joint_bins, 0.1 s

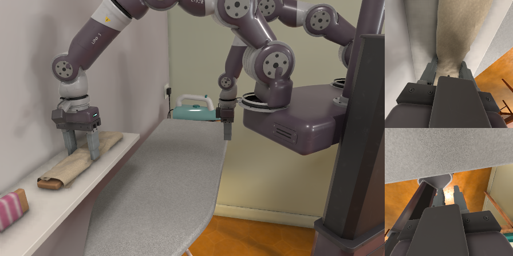R joints -41 54 10 97 -2 21 -8, 361 71 972, -3 -4 -100, 78 -63 1, 24. L joints 66 37 29 68 0 46 -106, 255 622 1079, 0 0 -100, -66 -75 0, 52. Torso joints 887. Base. Camera -446 689 1410, 81 -46 -37, -49 -87 0

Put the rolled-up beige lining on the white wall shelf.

128 128 128 128 128 128 128 66 128 128 128 128 128 128 129 202 128 128 128 128
